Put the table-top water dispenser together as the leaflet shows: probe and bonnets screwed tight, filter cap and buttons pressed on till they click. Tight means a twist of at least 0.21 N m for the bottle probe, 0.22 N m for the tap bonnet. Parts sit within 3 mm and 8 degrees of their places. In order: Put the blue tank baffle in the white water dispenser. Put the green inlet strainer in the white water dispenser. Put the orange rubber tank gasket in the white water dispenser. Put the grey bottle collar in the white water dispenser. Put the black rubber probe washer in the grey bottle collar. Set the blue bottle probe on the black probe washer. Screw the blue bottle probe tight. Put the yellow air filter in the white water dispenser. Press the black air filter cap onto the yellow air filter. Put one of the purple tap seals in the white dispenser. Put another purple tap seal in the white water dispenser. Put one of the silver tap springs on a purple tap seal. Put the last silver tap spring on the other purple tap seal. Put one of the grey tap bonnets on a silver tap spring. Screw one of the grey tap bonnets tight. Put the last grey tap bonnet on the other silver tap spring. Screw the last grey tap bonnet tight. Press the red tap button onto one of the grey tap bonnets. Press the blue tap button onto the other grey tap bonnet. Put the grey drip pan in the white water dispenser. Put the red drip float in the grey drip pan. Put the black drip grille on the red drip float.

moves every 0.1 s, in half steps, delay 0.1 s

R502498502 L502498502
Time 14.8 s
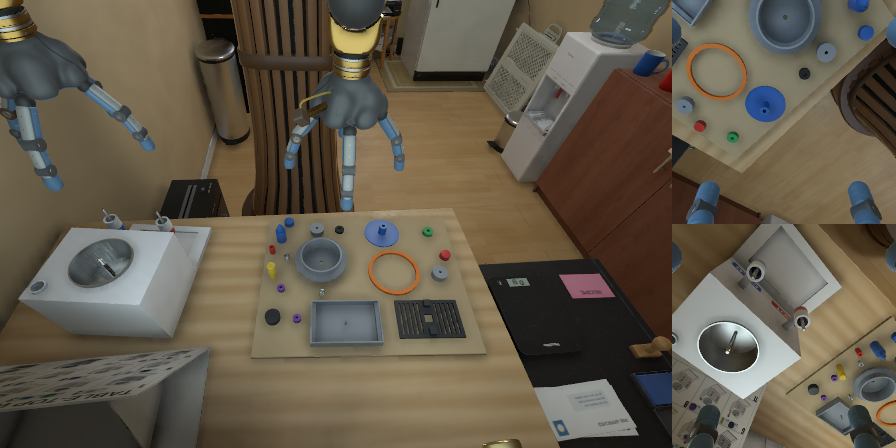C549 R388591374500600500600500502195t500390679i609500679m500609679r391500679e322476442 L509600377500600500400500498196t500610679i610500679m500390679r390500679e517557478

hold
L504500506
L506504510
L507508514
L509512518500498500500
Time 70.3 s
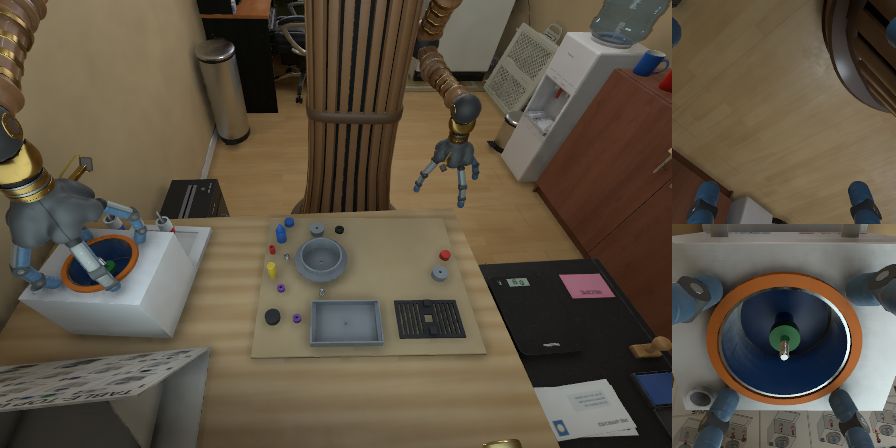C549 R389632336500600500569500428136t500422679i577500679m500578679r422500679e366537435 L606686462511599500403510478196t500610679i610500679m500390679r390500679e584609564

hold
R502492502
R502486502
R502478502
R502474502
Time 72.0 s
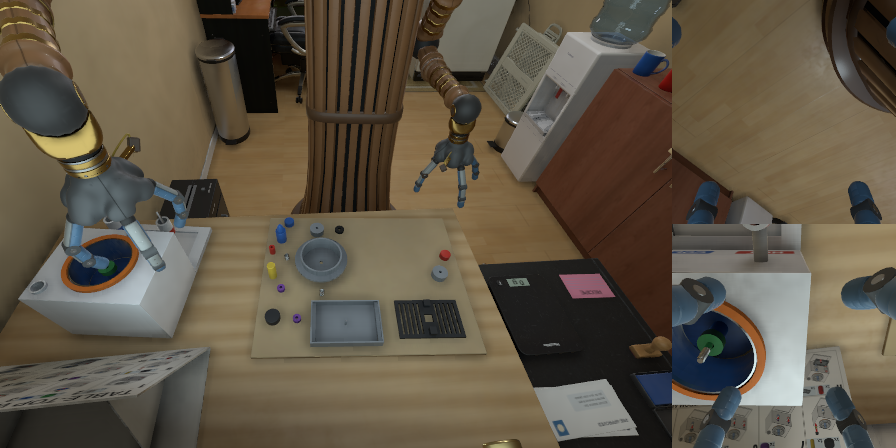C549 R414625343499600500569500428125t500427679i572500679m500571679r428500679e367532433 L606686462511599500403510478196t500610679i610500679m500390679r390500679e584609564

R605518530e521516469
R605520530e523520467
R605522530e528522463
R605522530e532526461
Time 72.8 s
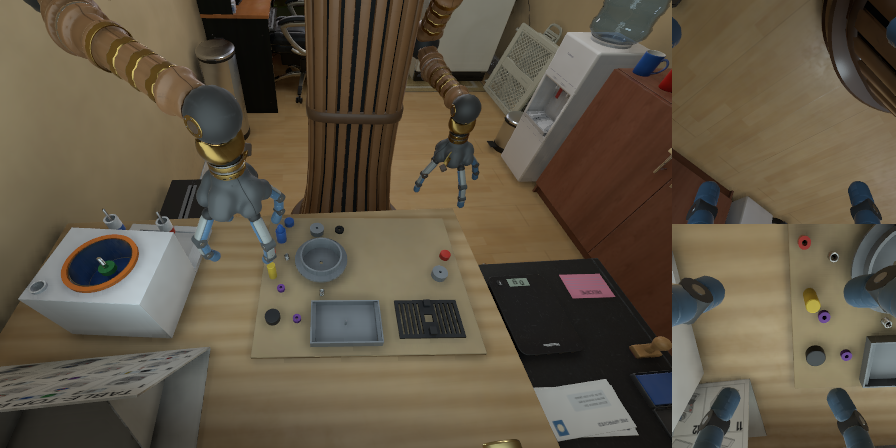C549 R460635356499600500569500428129t500426679i575500679m500574679r425500679e380541417 L606686462511599500403510478196t500610679i610500679m500390679r390500679e584609564

R603534530e556538454
R601536530e558536456
R593540528e560538460
R583542523e555540468
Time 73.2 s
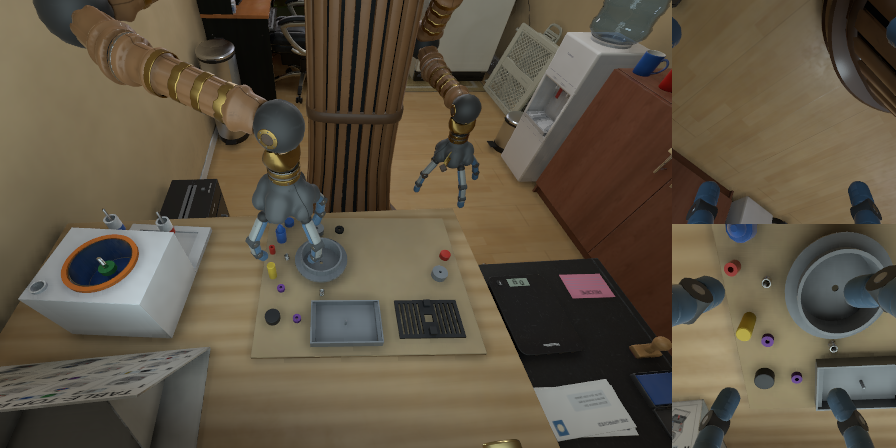C549 R483643362499600500569501428129t500426679i575500679m500574679r425500679e393549406 L606686462511599500403510478196t500610679i610500679m500390679r390500679e584609564

R561540518e543532478
R537534514
R516520507
hold
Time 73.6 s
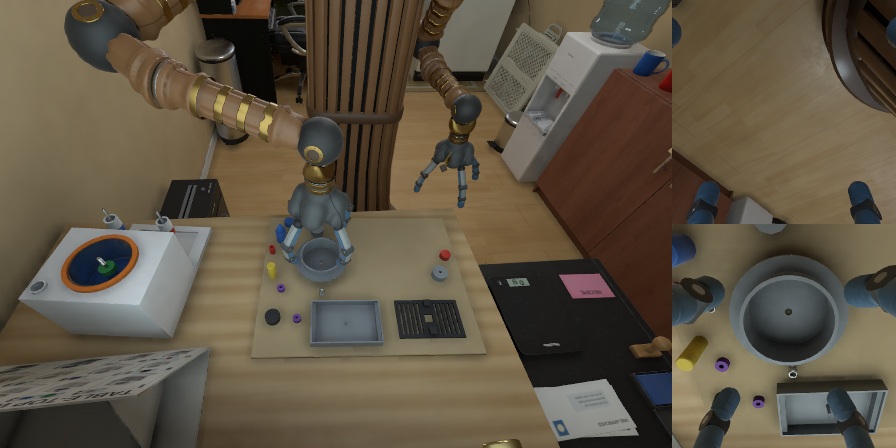C549 R497652366499600500569501428129t500426679i575500679m500574679r425500679e403556400 L606686462511599500403510478196t500610679i610500679m500390679r390500679e584609564

hold
hold
hold
hold
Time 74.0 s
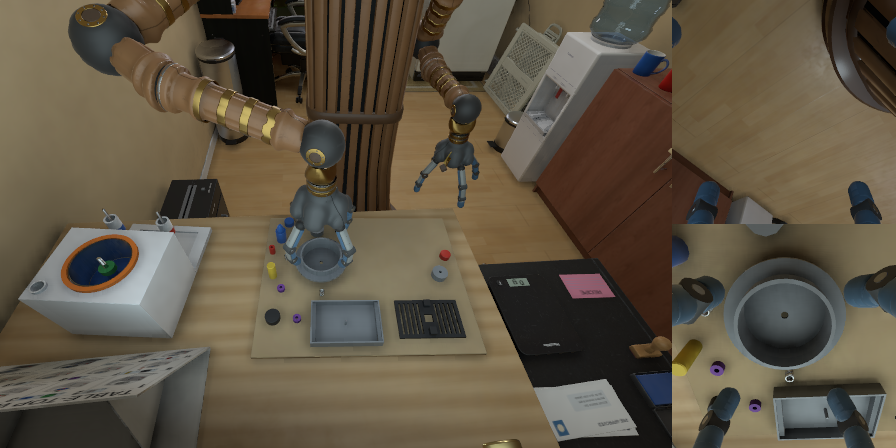C549 R497653366500600500569500428129t500426679i575500679m500574679r425500679e403557401 L606686462511599500403510478196t500610679i610500679m500390679r390500679e584609565

R502512500
R502528500
R502540502
R502544502
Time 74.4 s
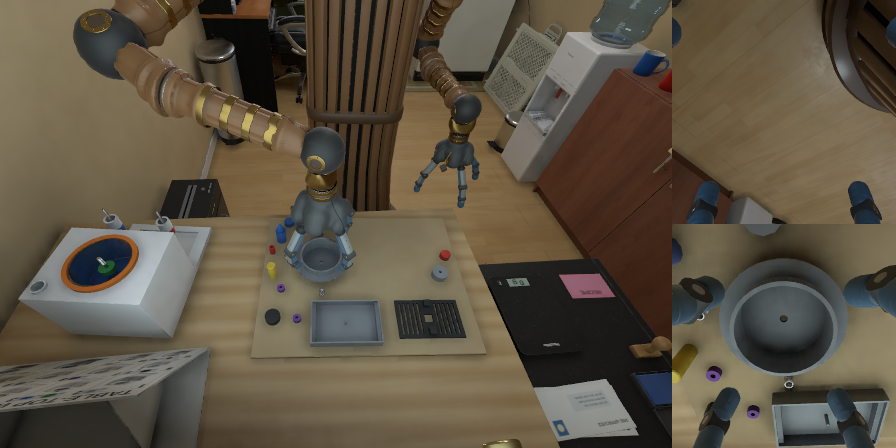C549 R498657365500600500569500428129t500426679i575500679m500574679r425500679e404559401 L606686462511599500403510478196t500610679i610500679m500390679r390500679e584609565

R500538502
R500528502
R500514502
hold
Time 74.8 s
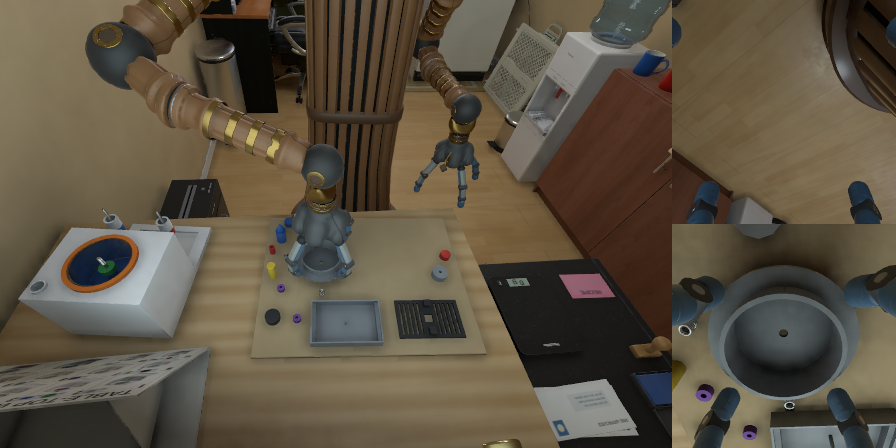C549 R498665366500600500569501428129t500426679i575500679m500574679r425500679e405564402 L606686462511599500403510478196t500610679i610500679m500390679r390500679e584609565

R500498502
Rt500504500i495500500m500495500r505500500
hold
Rt500504500i495500500m500495500
Rt500505500i495500500m500495500r505500500
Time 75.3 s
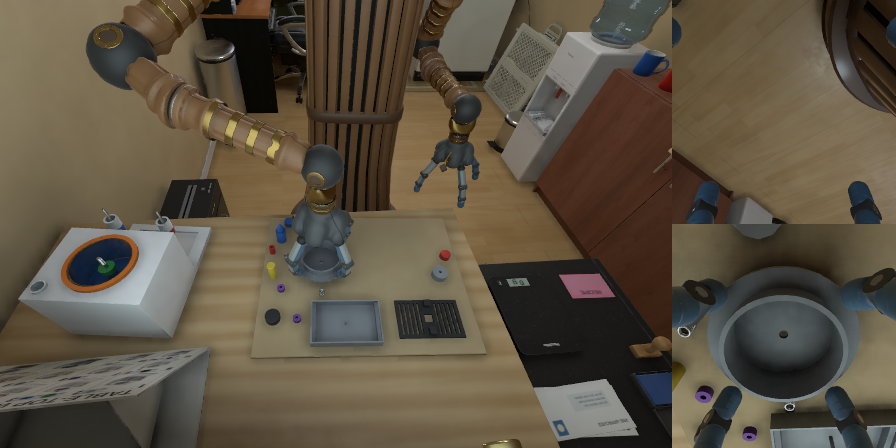C549 R498665366500600500569500428122t500429679i570500679m500570679r429500679e405564402 L606686462511599500403510478196t500610679i610500679m500390679r390500679e584609565

Rt500505500i495500500m500495500r505500500
Rt500505500i495500500m500495500r505500500
Rt500505500i495500500m500495500r505500500
Rt500505500i495500500m500495500r505500500
Rt500505500i495500500m500495500r505500500
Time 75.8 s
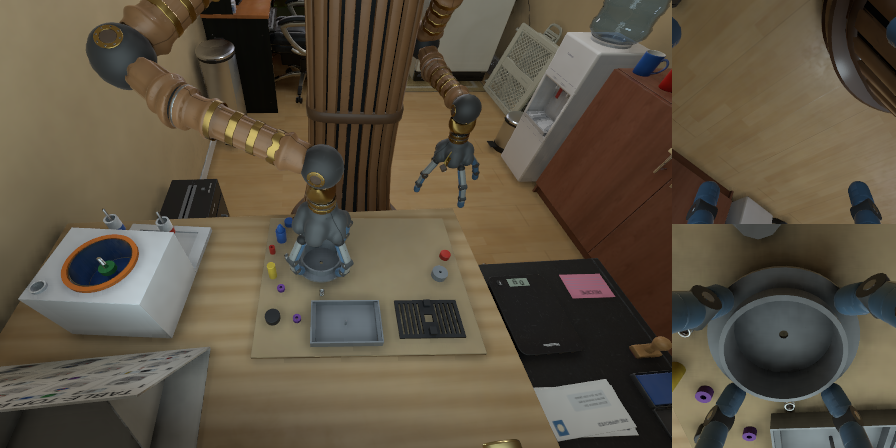C549 R498665366500600500569500428110t500435679i565500679m500565679r434500679e405564402 L606686462511599500403510478196t500610679i610500679m500390679r390500679e584609564

Rt500505500i495500500m500495500r505500500
Rt500506500i495500500m500495500r505500500
Rt500500499i499500500m501500500r501500500
Rt500506498i492500498m500492498r509500498
Rt500512497i483500496m500483496r517500496
Rt500518496i476500494m500476494r524500494
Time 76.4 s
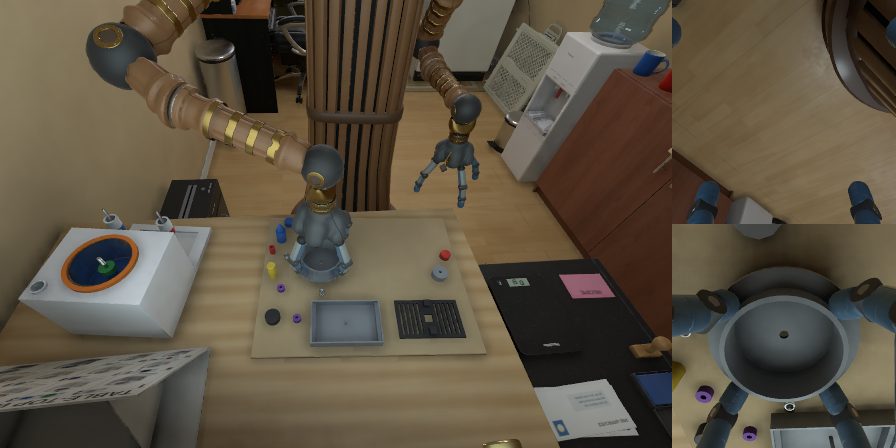C549 R498665366500600500569500428101t500440679i560500679m500560678r440500679e405564402 L606686462511599500403510478196t500610679i610500679m500390679r390500679e584609564

R502498502
Rt500516496
R500486502e498488496
R496466500e490476496
R484444497e478466501
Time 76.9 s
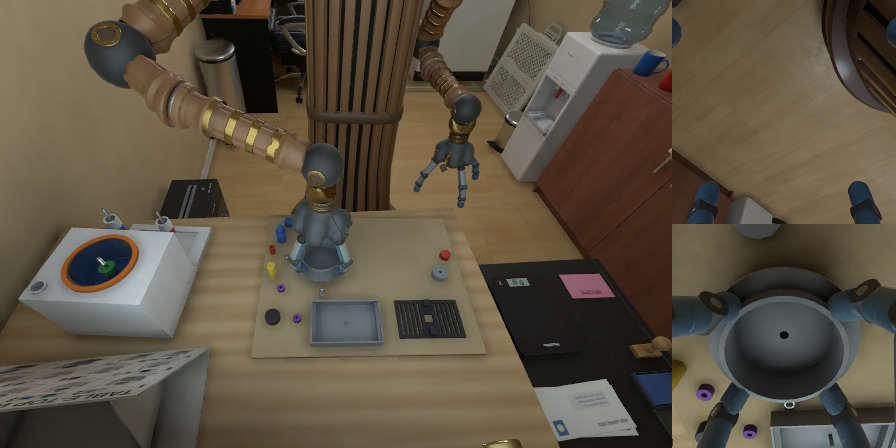C549 R498663366500600500569500428099t500441678i559500678m500559678r441500679e405563402 L606686462511599500403510478196t500610679i610500679m500390679r390500679e584609565

R464428493e464456509
R445422486e451448516
R429426483e445450526
R419432479e441452534
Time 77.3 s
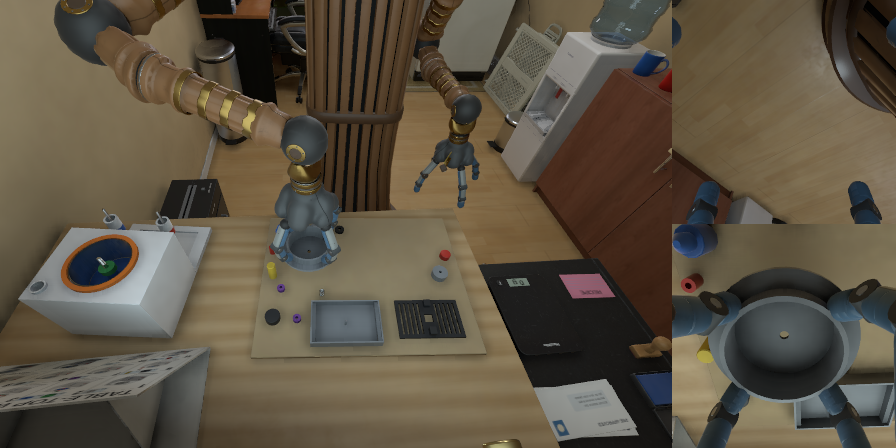C549 R488648363500600500569500428099t500441678i559500678m500559678r441500679e398554404 L606686462510599500403510478196t500610679i610500679m500390679r390500679e584609565

R413440478e442454538
R409446476e446456540
R407450476e450460542
R405454476e454462542
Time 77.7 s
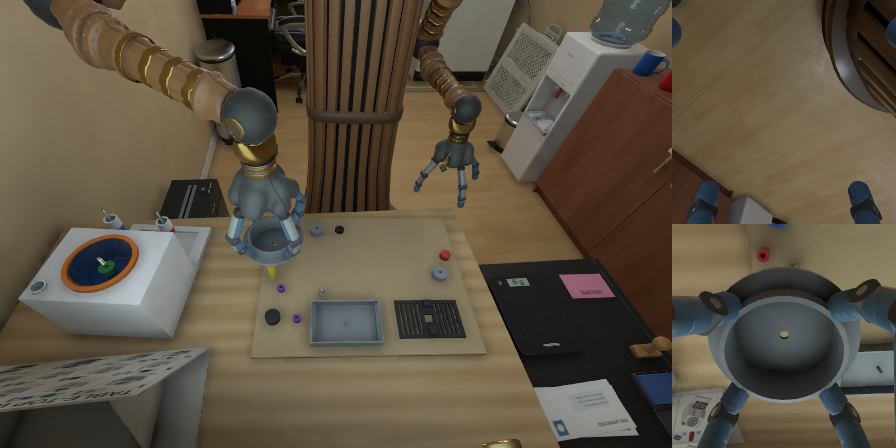C549 R468635358500600500569500428099t500441678i559500678m500559678r441500679e385543412 L606686462511599500403510478196t500610679i610500679m500390679r390500679e584609565

R405456474e458462540
R405460474e462468541
R403462474e466474541
R401464474e468474541
